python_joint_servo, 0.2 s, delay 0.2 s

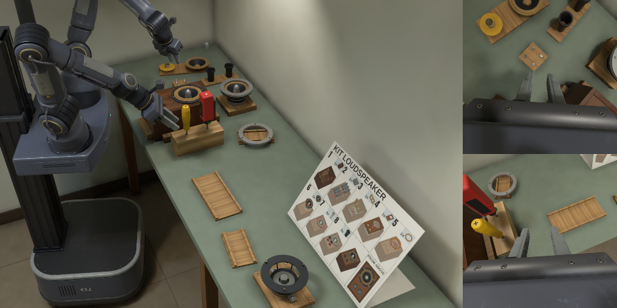R joints 19 1 21 134 95 -15 71, 442 -229 1020, 68 2 -73, 3 -100 0, 36. L joints 17 19 29 116 116 -59 104, 442 274 982, 24 33 -91, 82 -57 1, 24. Torso joints 515. Base. Camera 502 -1731 2109, 7 77 -63, 100 -9 0
right.servo_j([0.331, 0.012, 0.375, 2.330, 1.663, -0.266, 1.242])
right.gripper.move(0.036)
left.servo_j([0.293, 0.333, 0.501, 2.017, 2.028, -1.028, 1.807])
left.gripper.move(0.024)
torso.move(0.515)
base.move(0.000, 0.000, 0.000)

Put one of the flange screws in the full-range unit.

right.servo_j([0.331, 0.012, 0.375, 2.330, 1.663, -0.267, 1.242])
left.servo_j([0.490, 0.413, 0.505, 1.855, 2.319, -0.992, 1.469])
